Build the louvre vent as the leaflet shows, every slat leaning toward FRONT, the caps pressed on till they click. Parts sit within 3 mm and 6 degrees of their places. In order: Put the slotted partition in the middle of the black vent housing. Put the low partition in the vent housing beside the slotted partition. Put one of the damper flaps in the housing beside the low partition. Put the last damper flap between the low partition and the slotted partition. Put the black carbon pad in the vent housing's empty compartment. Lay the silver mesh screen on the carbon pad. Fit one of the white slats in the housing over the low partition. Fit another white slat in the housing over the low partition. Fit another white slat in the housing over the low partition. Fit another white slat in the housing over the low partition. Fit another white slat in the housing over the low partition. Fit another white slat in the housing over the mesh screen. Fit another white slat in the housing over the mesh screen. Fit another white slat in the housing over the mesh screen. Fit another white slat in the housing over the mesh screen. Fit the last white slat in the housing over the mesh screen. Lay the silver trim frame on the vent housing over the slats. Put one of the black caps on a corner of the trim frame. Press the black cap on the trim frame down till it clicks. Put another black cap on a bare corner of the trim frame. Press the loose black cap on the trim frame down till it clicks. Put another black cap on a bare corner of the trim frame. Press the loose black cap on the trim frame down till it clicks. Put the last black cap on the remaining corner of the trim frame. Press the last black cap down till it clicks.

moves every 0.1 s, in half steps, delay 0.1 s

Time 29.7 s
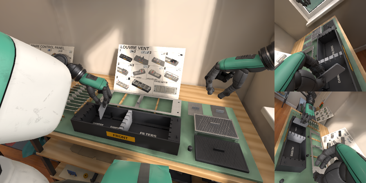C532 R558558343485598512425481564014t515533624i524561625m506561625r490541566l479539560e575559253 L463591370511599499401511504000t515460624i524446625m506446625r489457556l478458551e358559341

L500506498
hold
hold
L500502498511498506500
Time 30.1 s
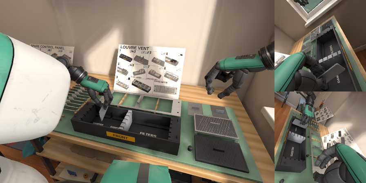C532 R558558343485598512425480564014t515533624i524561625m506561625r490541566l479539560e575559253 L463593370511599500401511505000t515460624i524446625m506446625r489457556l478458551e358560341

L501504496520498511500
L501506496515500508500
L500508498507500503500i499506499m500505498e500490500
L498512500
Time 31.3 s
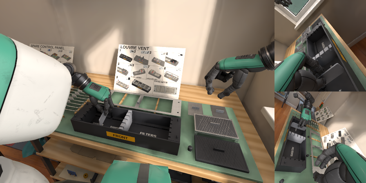C532 R558558343485598512425480564014t515533624i524561625m506561625r490541566l479539560e575559254 L463601370508599509403505524000t515460624i524447626m506447625r489457556l478458551e360562342

L500506500
hold
hold
L498500502495500493500
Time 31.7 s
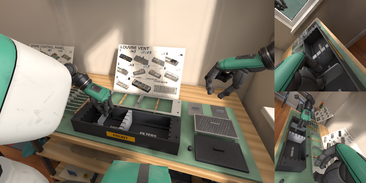C532 R558558343485598512425480564014t515533624i524561625m506561625r490541566l479539560e575559254 L463602370508599508405505529000t515460624i524447626m506446625r489457556l478458551e361563343

L498500502490502487500
L498502502493502491500
L500504500
L500508500
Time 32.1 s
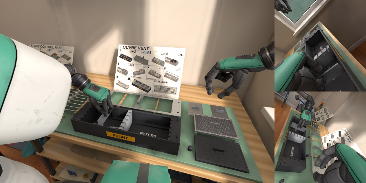C532 R558558343485598512425481564014t515533624i524561625m506561625r490541566l479539560e575559254 L463602370514599503405512530000t515460624i524447626m506446625r489457556l478458551e360566342

L500512500e498498498
L500518500
L500522500
L500528500
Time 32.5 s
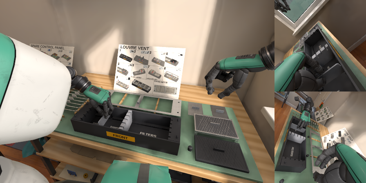C532 R558558343485598512425480564014t515533624i524561625m506561625r490541566l479539560e575559253 L463606370514599504405512530000t515460624i524447626m506446625r489457556l478458551e360566342

L500526502t500490497i498506497m500505497
L500522500
L500518500
L500512500
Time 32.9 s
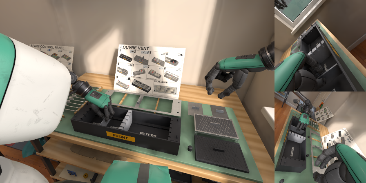C532 R558558343485598512425480564014t515533624i524561625m506561625r490541566l479539560e575559253 L463611370514599504405512530000t515461624i523447625m506447624r489457556l478458551e360569342

L500508502
hold
hold
hold
Lt500495498i499503499m500502499
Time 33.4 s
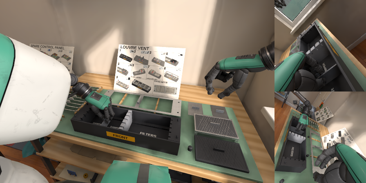C532 R558558343485598512425480564014t515533624i524561625m506561625r490541566l479539560e575559253 L463612370514599504405512530000t515461624i523446626m507446624r489457556l478458551e360570342

Lt499500500i500501500m500501500
Lt500501500i500499500m500499500
Lt500502500i500498500m500498500
Lt500502500i500498500m500498500
Lt500503500i500497500m500497500
L500500498t500505500i500494500m500495500r500502504l501502502
Lr500501503l501502503
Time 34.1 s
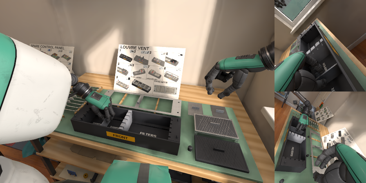C532 R558558343485598512425480564014t515533624i524561625m506561625r490541566l479539560e575559253 L463612370514599504405512530005t515464624i524444626m507444625r489457556l478458551e360570342

Lm500497501r500502507l501502505
Lr500500504l500501504
R503506508500504500500 L500492500r500500504
R505516521498510498500 L500476500r500500502l500500502
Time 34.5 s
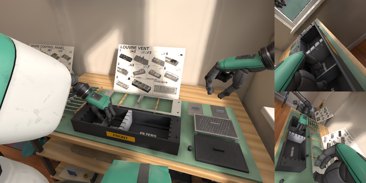C532 R558558343485598512425480564014t515533624i524561625m506561625r490541566l479539560e575559253 L463612370514599504405512530014t515467624i524439626m507439625r490459562l479461556e360570342

R510526539498520498500 L500456498r500500502
R514536555498528498500 L500440498l501500502e500470502
R518542564498532498500 L490424501500496498500r500500501e492464497
R518546568498536500500 L473414506498488498500r500501501e478464489
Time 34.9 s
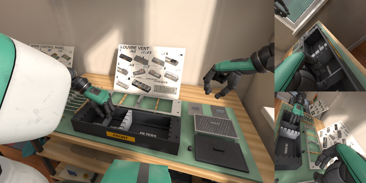C532 R560563351487598512434482573014t515533624i524561625m506561625r490541566l479539560e575559255 L463604370514599504405512530014t515468624i524439626m507439625r490459564l478461558e360566342

R518548570498538500500 L449414514495482497500e465470481
R518546570498538498500 L428424521495480497500r500501501e451474471
R517548572497538496500 L417434524495480497500
R517546572498538498500 L412438523495482497500
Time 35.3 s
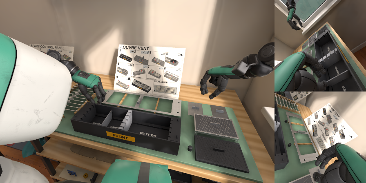C532 R565573366490599512456485589014t515532624i524561625m506561625r490541566l479539560e575560261 L453587373516599503403515518014t515468624i524439626m507439625r490460566l479461559e353559338

R519548572498536498500 L410440523495482497500
R519548572500536498500 L411442525494480499500
R519548572500538498500 L415442525494480499500
R519548572498538498500 L419444524496482499500e474484472
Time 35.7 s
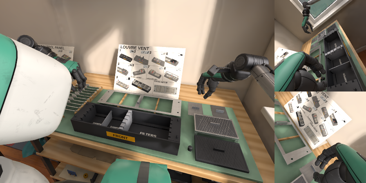C532 R568584381495599511481488597014t515532624i524561625m506561625r490541566l479539560e575561271 L434574379517598502402517503014t515468624i524439626m507439625r490460566l479461559e343557330

R516554568498538498500e488500554 L426452521498484498500e478482473
R515560562498538498500 L438458517498486498500
R513560549498536498500 L451466513498490498500
R509564531498530498500 L463474511498494500500
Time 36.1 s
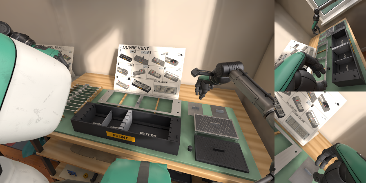C532 R572595396498600510509491599014t515532624i524561625m506561625r490541566l479539560e572561282 L419563384519598502402519491014t515468624i524439626m507439625r490460566l479461559e338554325

R505556518500524498500 L475482508
R501546506500516498500
R500528500500508498500
R500514500 L500500498500500500500
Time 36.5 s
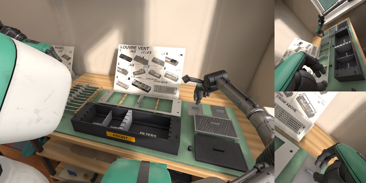C532 R574607401500600508526492596014t515532624i524561625m506561625r490541566l479539560e570564287 L413560385519598502403519488014t515468624i524439626m507439625r490460566l479461559e337554324

hold
hold
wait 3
R500496498
hold
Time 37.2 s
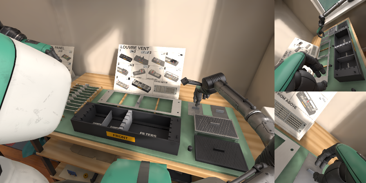C532 R574609401501600508527492596014t515532624i524561625m506561625r490541566l479539560e570564287 L413560385519598502403519488014t515468624i524439626m507439625r490460566l479461559e337554324

hold
hold
R503508504500502500500
R505516507
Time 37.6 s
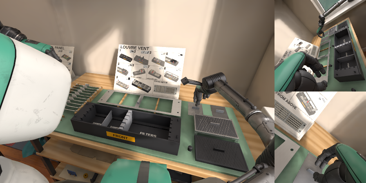C532 R574609401501600508528492596014t515532624i524561625m506561625r490541566l479539560e570564287 L413560385519598502403519488014t515468624i524439626m507439625r490460566l479461559e337554324

R503524506498502500500
R502526500
R500522498
R500516498
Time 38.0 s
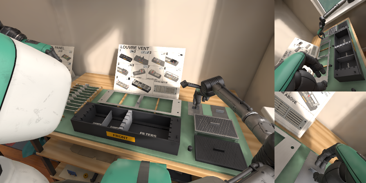C532 R574614401501600507529493595014t515532624i524561625m506561625r490541566l479539560e570565288 L413560385519598502403519488014t515468624i524439626m507439625r490460566l479461559e337554324

R500510500
R500506500
hold
hold
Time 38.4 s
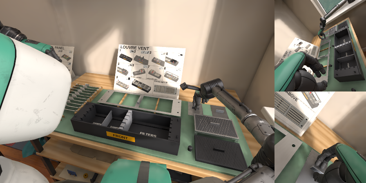C532 R574616401501600507529493595014t515532624i524561625m506561625r490541566l479539560e570566288 L413560385519598502403519488014t515468624i524439626m507439625r490460566l479461559e337554324

hold
Rt500505500i500496500m500495500
hold
Rt500505500i500496500m500495500
Rt500505500i500496500m500495500
Ri500496500m500495500
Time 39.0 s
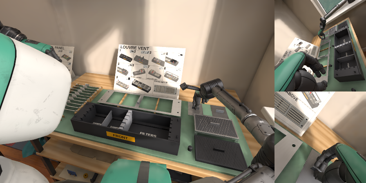C532 R574616401501600507529493595005t515537624i524557625m506557625r490541566l479539560e570566288 L413560385519598502403519488014t515468624i524439626m507439625r490460566l479461559e337554324

Rt500501500i500496500m500495500
Rt500500499m500500499
Rt500507498i499499499m500497498r500500499l500500499
Rt501513496i499497498m500496497r500500497l500500497
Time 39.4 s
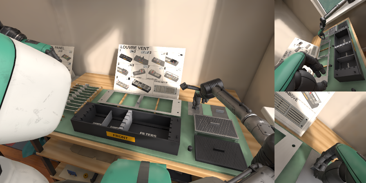C532 R574616401501600507529493595002t515537625i524554626m506554626r490541566l479539560e570566288 L413560385519598502403519488014t515468624i524439626m507439625r490460566l479461559e337554324

Rt501516495i499496498m500494497l501500497
Ri499494498m499493497r500500497
R500498500r500500497l501501497
R500490500
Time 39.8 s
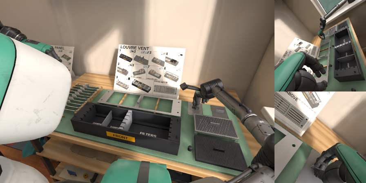C532 R574616401501600507529493595000t515540624i524555625m507554625r490540563l479539557e570566288 L413560385519598502403519488014t515468624i524439626m507439625r490460566l479461559e337554324

R500476500r500500497l500500498
R500458500r500500497l500500498
R500442500e500478502
R494426499r500501497l500501498
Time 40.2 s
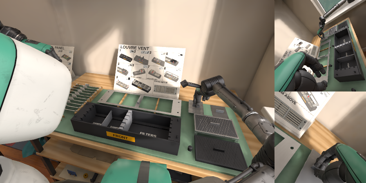C532 R574611402501600507529493595000t515540624i524555625m506554626r491540560l479540554e570565288 L413560385519598502403519488014t515468624i524439626m507439625r490460566l479461559e337554324

R483412496
R458420490
R427446485r499501499l500501499
R406472480
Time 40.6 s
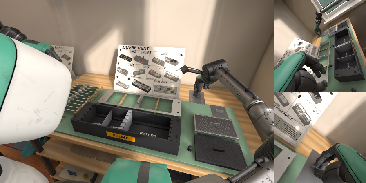C532 R570595400501600507529493595000t515540624i524554625m506554625r491541557l479541552e570560288 L413560385519598502403519488014t515468624i524439626m507439625r490460566l479461559e337554324

R396490479500500500500
R394498477r500501499e497492507
R394500477e494490513
R394498477e492492517
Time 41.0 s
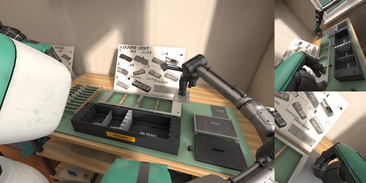C532 R549592396502600508529492595000t515540624i524554625m506554625r490542556l478542551e570559288 L413560385519598502403519488014t515468624i524439626m507439625r490460566l479461559e337554324

R392500478
R394498479
R394498479
R394500477500498500500
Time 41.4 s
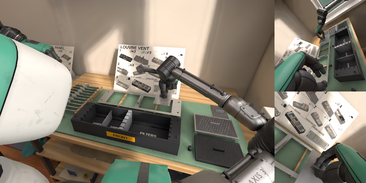C532 R526591391502600508529492595000t515540624i524554625m506554625r490543556l478542551e568558293 L413560385519598502403519488014t515468624i524439626m507439625r490460566l479461559e337554324

R394498477e472490545
R394498477e465486550
R394498477e458486555
R394500477e454490555
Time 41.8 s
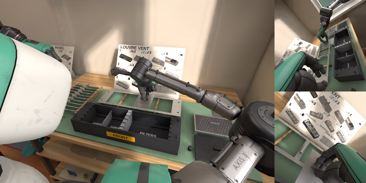C532 R503591387503600508528491595000t515540624i524554625m506554625r490543556l478542551e561556303 L413560385519598502403519488014t515468624i524439626m507439625r490460566l479461559e337554324

R394500477e448492556
R394498477500500502500e441492555
R394498477e435490554
R396498479e429486551
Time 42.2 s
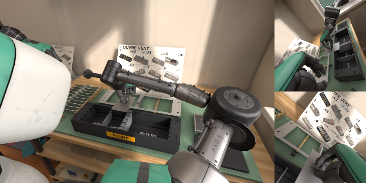C532 R480592382502600508529491595000t515540624i524554625m506554625r490543556l478542551e550554315 L413560385519598502403519488014t515468624i524439626m507439625r490460566l479461559e337554324

R402498480
R412500481
R427504483
R446510488
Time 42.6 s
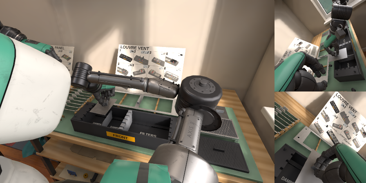C532 R459591377503600509529491595000t515540624i524554625m506554625r490543556l478542551e535552325 L413560385519598502403519488014t515468624i524439626m507439625r490460566l479461559e337554324

R469518494
R487520496
R498510498
hold
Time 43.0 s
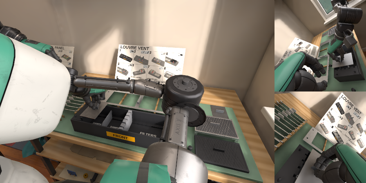C532 R451595376503600509529491595000t515540624i524554625m506554625r490543556l478542551e528554329 L413560385519598502403519488014t515468624i524439626m507439625r490460566l479461559e337554324

hold
R503502493500496500500
R504506487498494498500
R505506491
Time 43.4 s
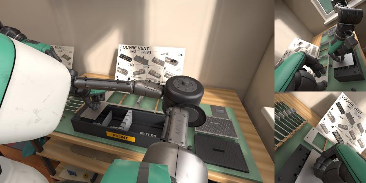C532 R451595375503600509528491596000t515540624i524554625m506554625r490543556l478542551e528554328 L413560385519598502403519488014t515468624i524439626m507439625r490460566l479461559e337554324

R502506498500498500500
R500508498
R500512498
R500516500
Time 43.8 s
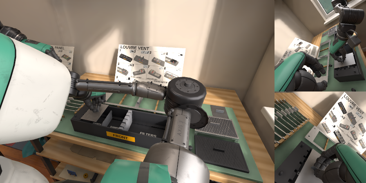C532 R452597374503600508526491596000t515540624i524554625m506554625r490543556l478542551e529555328 L413560385519598502403519488014t515468624i524439626m507439625r490460566l479461559e337554324

R500518500e498502500
R500518498
R500518498
hold
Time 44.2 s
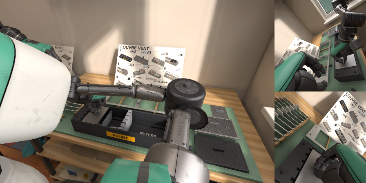C532 R452601374503600508526491596000t515540624i524554625m506554625r490543556l478542551e530556328 L413560385519598502403519488014t515468624i524439626m507439625r490460566l479461559e337553324

R500504500
hold
Rt501513496i498493497
hold
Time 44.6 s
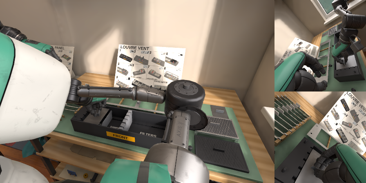C532 R452603374503600508526491596000t515540624i524554625m506554625r490543556l478542551e530557328 L413560385519598502403519488014t515468624i524439626m507439625r490460566l479461559e337554324

R500504500
R500512500
R500520500
R500528498
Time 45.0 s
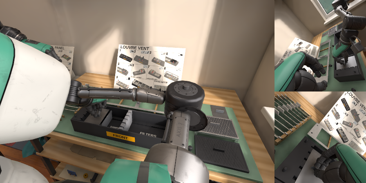C532 R452604374503600508526491596000t515540625i523554625m506554625r490543556l478542551e530557328 L413560385519598502403519488014t515468624i524439626m507439625r490460566l479461559e337554324

R500532498
R500532498
R500528500
R500520500
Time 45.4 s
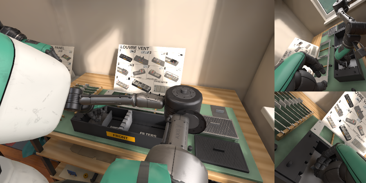C532 R452611374503600508526491596000t515540625i523554625m506554625r490543556l478542551e529561329 L413560385519598502403519488014t515468624i524439626m507439625r490460566l479461559e337554324

R500510498e498498500
hold
hold
R502500500
